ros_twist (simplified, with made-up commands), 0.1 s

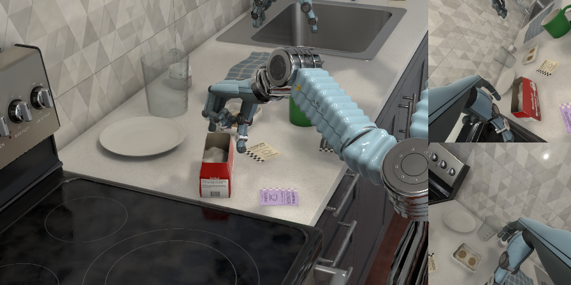R 454 -127 1170, 0 0 -100, 100 0 0, 108, tips 16 23 126, 25 155 127, 7 155 127, -11 156 122, -28 156 103. L 443 233 1065, 15 22 -96, -83 56 0, 52, tips 16 -35 127, 16 -138 127, 7 -69 82, -10 -63 72, -21 -61 63. Camera -54 1335 1684, 38 -80 -47, -91 -42 -3

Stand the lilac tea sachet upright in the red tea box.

right_twist: {linear: {x: 0.000, y: 0.000, z: 0.000}, angular: {x: 0.00, y: 0.00, z: 0.00}}
right_gripper: {position: 0.108}
right_thumb: {thumb_x: 0.000, thumb_y: 0.000, thumb_z: 0.000}
right_index: {index_x: 0.000, index_y: 0.000, index_z: 0.000}
right_middle: {middle_x: 0.000, middle_y: 0.000, middle_z: 0.000}
right_ring: {ring_x: 0.000, ring_y: 0.000, ring_z: 0.000}
right_little: {little_x: 0.000, little_y: 0.000, little_z: 0.000}
left_twist: {linear: {x: -0.151, y: -0.108, z: -0.140}, angular: {x: 0.34, y: -0.34, z: -1.16}}
left_gripper: {position: 0.050}
left_thumb: {thumb_x: 0.000, thumb_y: -0.010, thumb_z: -0.002}
left_index: {index_x: 0.000, index_y: 0.000, index_z: 0.000}
left_middle: {middle_x: 0.000, middle_y: 0.000, middle_z: 0.000}
left_ring: {ring_x: 0.000, ring_y: 0.000, ring_z: 0.000}
left_little: {little_x: 0.000, little_y: 0.000, little_z: 0.000}
